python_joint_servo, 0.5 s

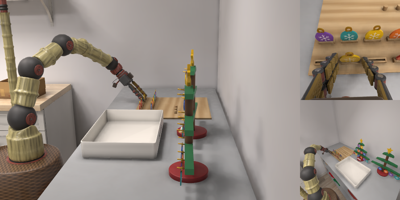R joints -48 20 36 60 -47 53 90, 659 457 881, 63 -18 -76, -28 -96 0, 56. Torso joints 14. Base. Camera 351 -1554 1410, 17 95 -26, 98 -18 -3
arm.servo_j([-0.839, 0.357, 0.625, 1.054, -0.819, 0.930, 1.576])
arm.gripper.move(0.056)
torso.move(0.014)
base.move(0.000, 0.000, 0.000)

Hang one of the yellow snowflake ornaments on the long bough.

arm.servo_j([-0.839, 0.359, 0.623, 1.052, -0.817, 0.932, 1.573])
arm.gripper.move(0.044)
